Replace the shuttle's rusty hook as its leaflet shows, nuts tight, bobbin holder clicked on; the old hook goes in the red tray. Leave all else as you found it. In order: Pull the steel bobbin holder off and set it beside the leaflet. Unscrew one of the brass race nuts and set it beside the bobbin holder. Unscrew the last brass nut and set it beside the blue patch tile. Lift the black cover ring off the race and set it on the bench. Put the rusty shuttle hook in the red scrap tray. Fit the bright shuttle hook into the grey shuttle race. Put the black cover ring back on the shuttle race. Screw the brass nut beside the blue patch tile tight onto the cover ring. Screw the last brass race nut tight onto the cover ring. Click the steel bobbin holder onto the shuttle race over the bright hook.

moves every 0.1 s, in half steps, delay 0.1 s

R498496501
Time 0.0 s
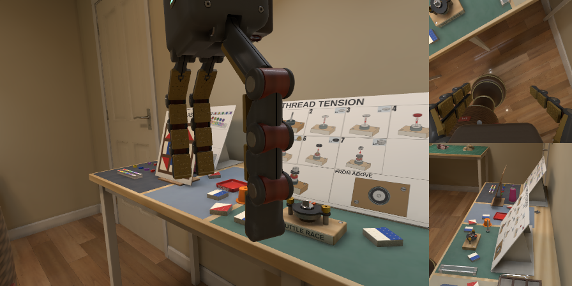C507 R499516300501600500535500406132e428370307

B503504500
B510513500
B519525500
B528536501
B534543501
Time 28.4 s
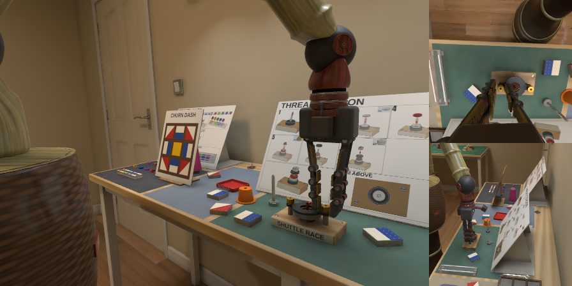C507 R551545365500600500431500573023e478400357

R498496501500572500500
R498496501500528500500
hold
hold
hold
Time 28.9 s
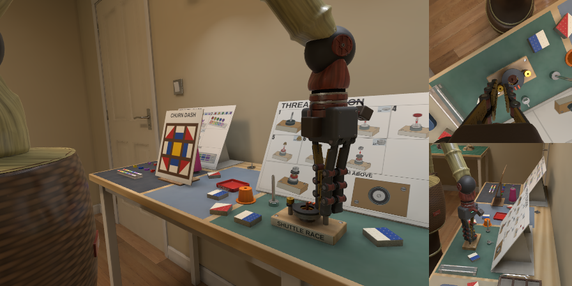C507 R550545365500600500469500595014e478400357

hold
R499496498500450500500
R499496498502400499500
R499496498502380499500
R499496498502378499500
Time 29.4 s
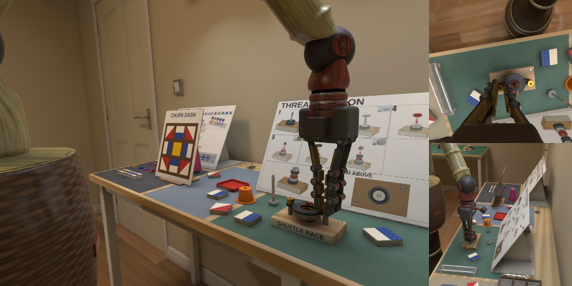C507 R550545365500600500430500571013e478400357

R499496498502378499500
R499496498502378499500
R500496500502378499500
R500496500500376500500
R500496500500376500500
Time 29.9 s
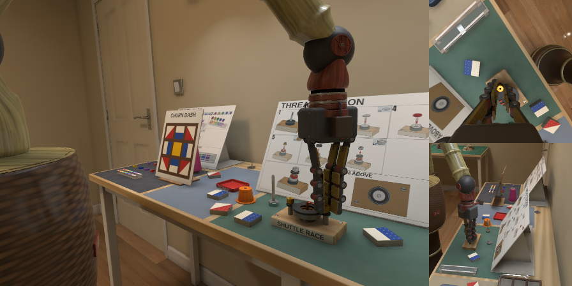C507 R550545365500600500405500470013e478400357

R500494500503378501500
R500494500503378501500
R500494500502378499500
R500494500502376499500
R500494500502376499500
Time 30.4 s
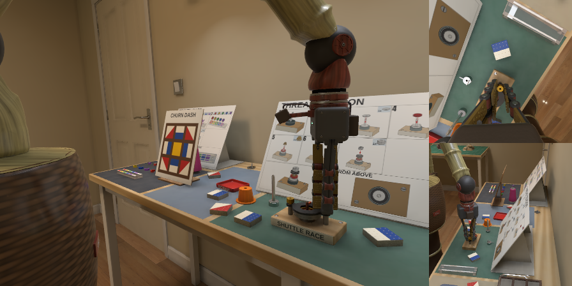C507 R550545364500600500485500401013e478400357

R498494501502378499500
R498494501502380499500
R498494501502378499500
R498494501502378499500
R498494501502378499500
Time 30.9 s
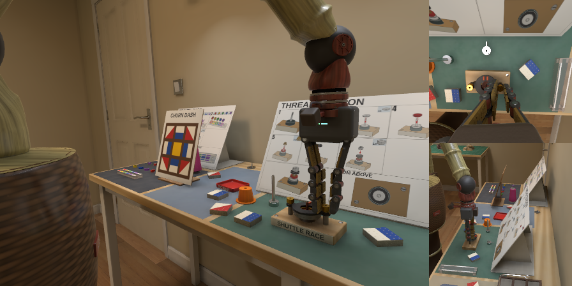C507 R551545364500600500583500444013e478400357

R498494501502380499500
R498494501500380500500
R498494501500378500500
R498494501501378502500
R497494499503378501500
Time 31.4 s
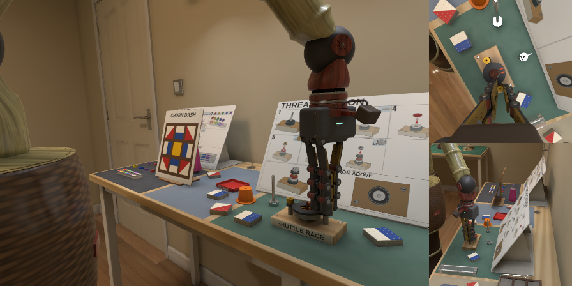C507 R551545365500600500587500549013e477400357

R497494499502378499500
R497494499500386500510
R497494499500422500509
R497494499500472500500
R497494499500538500500
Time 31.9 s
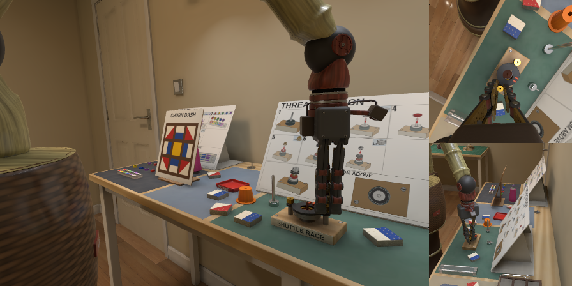C507 R551545365500600500516500599013e477400357

R497496499500590500500
R497498499500616500500
R498498501497620499500
R498498501497620499500
R496498501498620501500
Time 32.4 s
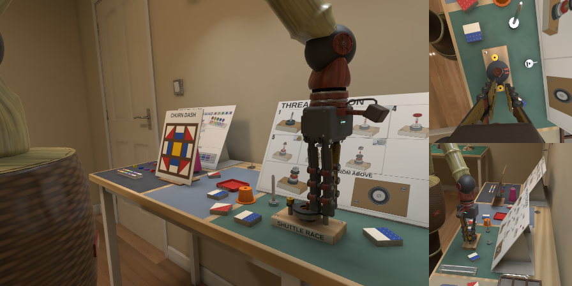C507 R551544364500600500585500552023e477400357

R498498501500622500500
R498496501500622500500
R497496499500620500500
R497496499498620501500
R498498501498620501500
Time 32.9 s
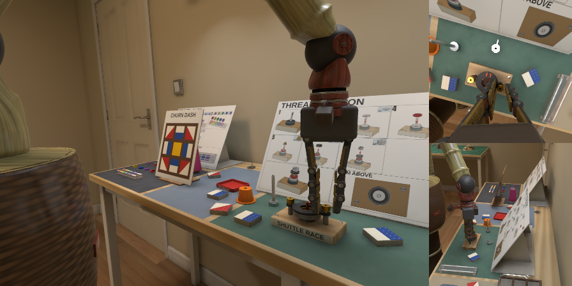C507 R551544364500600500585500447023e477400357

R498498501497620499500
R498496501497620499500
R498496501500614500477
R498496501500578500500
R497498499500528500500
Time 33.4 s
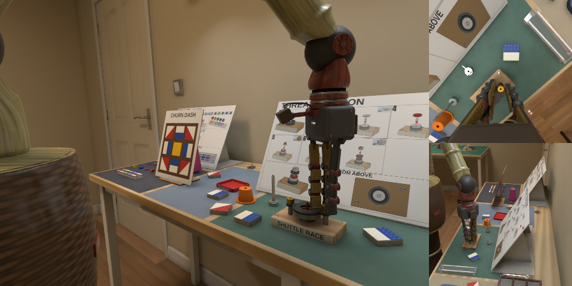C507 R551544365500600500496500400023e478400357

R497496499500462500500
R497496499502408499500
R498494501502382499500
R498494501500378500500
R498494501500378500500
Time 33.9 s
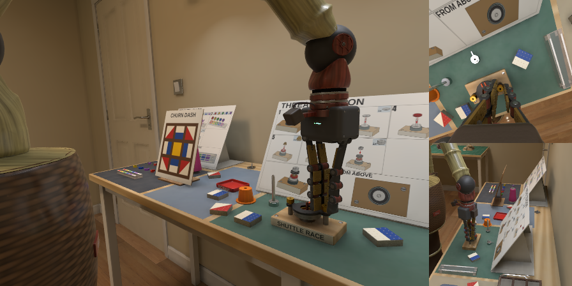C507 R551544364500600500553500415014e477400357

R498494501502378499500
R498494501502378499500
R497492499500378500500
R497492499500376500500
R497492499500376500500
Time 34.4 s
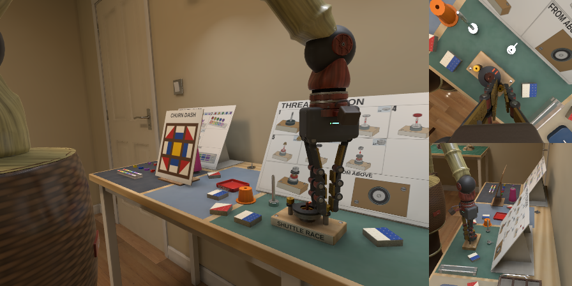C507 R551544365500600500599500510013e477400357

R497492499500378500500
R498496501502378499500
R498498501503378501500
R498496501501386502500
R498496501500428500500
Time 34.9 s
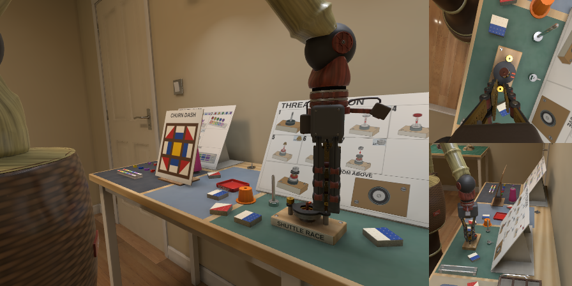C507 R551544364500600500534500594013e477400357

R498496501500472500500
R496496499
hold
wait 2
R498492501
R500484500499506498500
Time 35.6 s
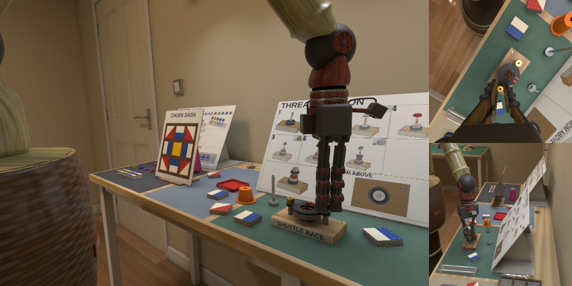C507 R551544364499600500513500599013e477400357

R506478504499540498500
R512476511500576500500
R521480518500594500500
R529486522500598500500
R529492524500598500500
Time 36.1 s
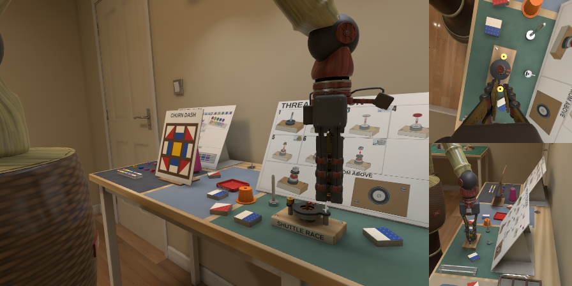C507 R554539367500600500556500583013e477399358

R532494525499598498500
R529500524497598499500
R528504520499600498500
R523512518499600498500
R520516514500598500500
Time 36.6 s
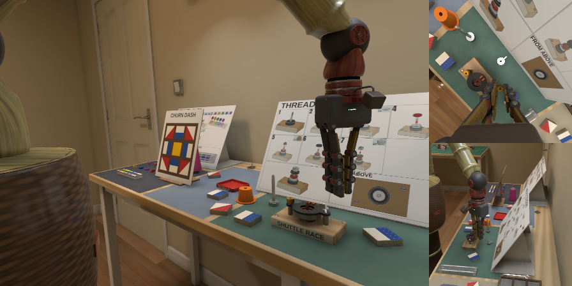C507 R562540373500600500600500508013e481403361

R515522512500598500500
R511528509499598498500
R504532505499600498500
R501536502499598498500
R500536500499596498500
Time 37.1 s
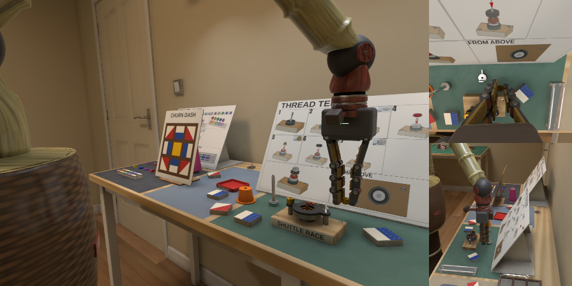C507 R566547376500600500567500426013e486410363

R498536501500586500500
R498526501500554500500
R497514499
R497506499
R497502499500500500510
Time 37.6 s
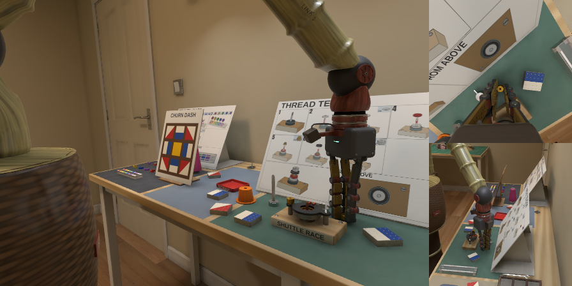C507 R566555376500600500515500401013e489416364

R498500501500500500509
R498500501
hold
hold
hold
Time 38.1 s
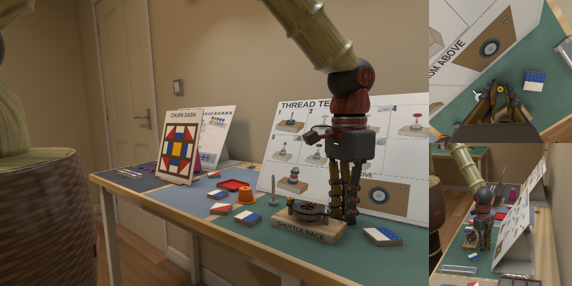C507 R566556376500600500515500401019e489416364

hold
hold
R497482499
R497464499500506500500
R497448499499540498500
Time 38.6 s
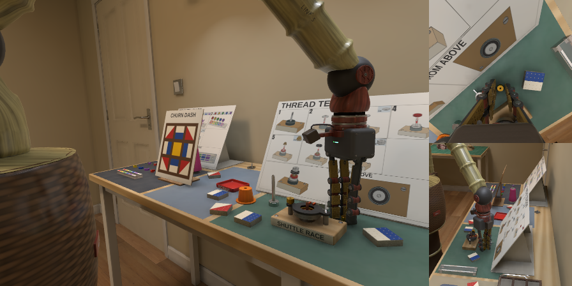C507 R566554376500600500514500401023e489416364

R492448501500576500500
R485452501500594500500
R482458502498598501500
R477462501498598501500
R471466501500598500500
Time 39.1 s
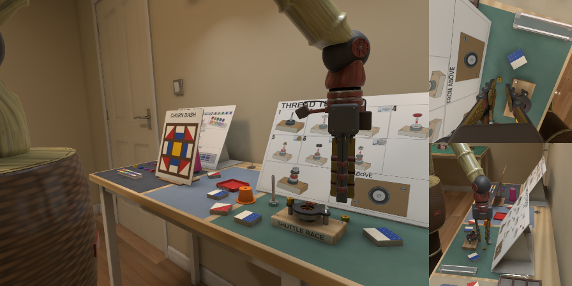C507 R563543376500600500445500416023e484407363

R463472502500600500500
R458478501500600500500
R453484503498600501500
R451486504498598501500
R446490503500598500500
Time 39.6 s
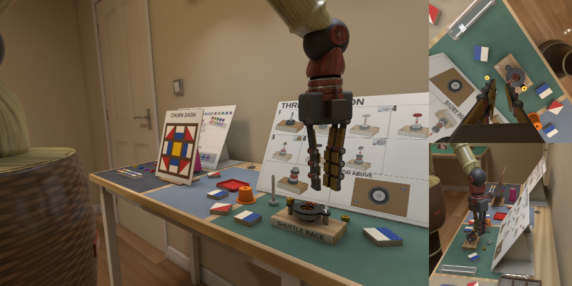C507 R553537377500600500400500492023e476399363

R446492503500600500500
R448496503500600500500
R454500501500598500500
R460508501500596500500
R471512501498586501500
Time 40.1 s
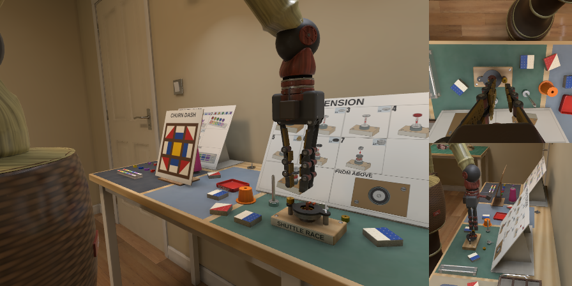C507 R540537377501600500432500574023e469392363

R483510499499552503500
R494506500500520500500
Re520500502
R497498499
hold
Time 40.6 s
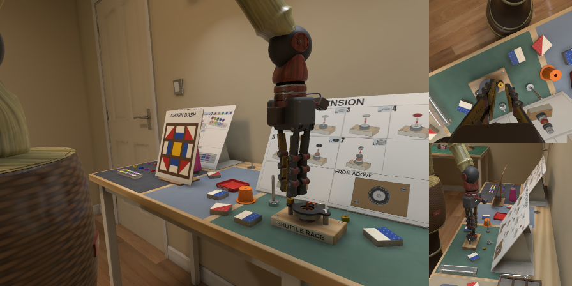C507 R538539378500600500460500592023e469392364

hold
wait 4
R497508499
R497518499
R497524499
R500518500500500500477
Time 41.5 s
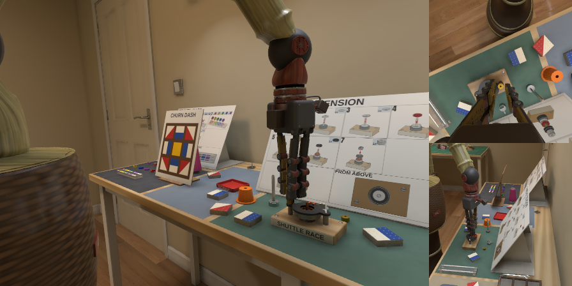C507 R537542378500600500459500591023e470393364

R498510501
hold
R497498499
hold
hold
